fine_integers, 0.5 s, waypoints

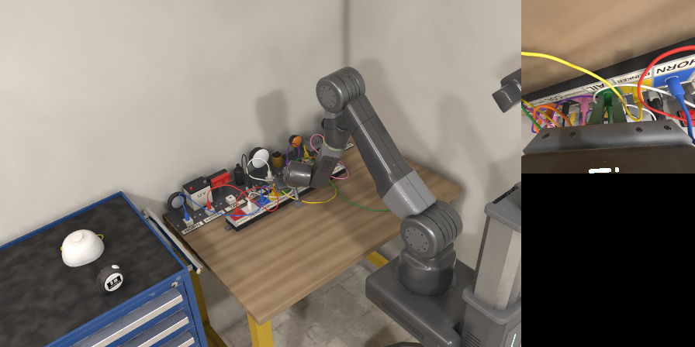R 666 21 45, 64 -24 -73, 35 94 0, 13. Base. Camera -547 873 1205, 68 -42 -59, -58 -81 -9
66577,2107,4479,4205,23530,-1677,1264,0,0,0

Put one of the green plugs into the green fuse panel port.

66447,2197,4642,4203,23539,-1676,3162,5,5,2
